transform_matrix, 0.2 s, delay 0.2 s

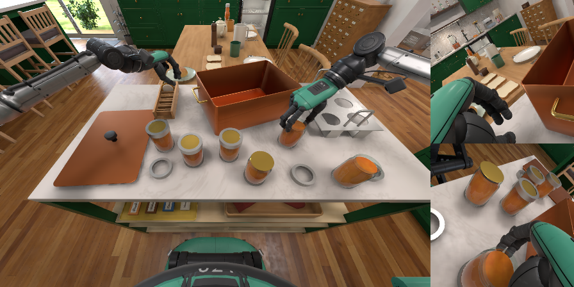R 481 -261 87, -1 0 -100, -27 96 0, 54, tips 15 12 125, 24 81 125, 6 81 125, -10 42 56, -22 41 51. L 664 151 140, 27 -32 -91, -86 35 -38, 16, tips 15 -31 124, 23 -62 125, 6 -62 125, -10 -40 66, -21 -39 59. Base. Head 0 43. Camera 150 0 416, 61 0 -79, 0 -100 0
right matrix: -0.962 -0.271 -0.005 0.481 -0.271 0.962 -0.005 -0.261 0.006 -0.003 -1.000 0.087; gripper: 0.054; thumb: 0.015 0.012 0.125; index: 0.024 0.081 0.125; middle: 0.006 0.081 0.125; ring: -0.010 0.042 0.056; little: -0.022 0.041 0.051
left matrix: -0.437 -0.858 0.270 0.664 -0.881 0.349 -0.318 0.151 0.179 -0.377 -0.909 0.140; gripper: 0.016; thumb: 0.015 -0.031 0.124; index: 0.023 -0.062 0.125; middle: 0.006 -0.062 0.125; ring: -0.010 -0.040 0.066; little: -0.021 -0.039 0.059
base: 0.000 0.000 0.000
head: 0.002 0.752

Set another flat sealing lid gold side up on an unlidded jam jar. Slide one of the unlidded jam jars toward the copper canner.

right matrix: -0.962 -0.271 -0.007 0.482 -0.271 0.962 -0.005 -0.262 0.008 -0.002 -1.000 0.084; gripper: 0.055; thumb: 0.015 0.010 0.124; index: 0.024 0.083 0.125; middle: 0.006 0.083 0.125; little: -0.021 0.041 0.051
left matrix: -0.019 -0.986 0.167 0.752 -0.999 0.012 -0.040 0.209 0.037 -0.167 -0.985 0.108; middle: 0.006 -0.063 0.125; ring: -0.010 -0.040 0.067
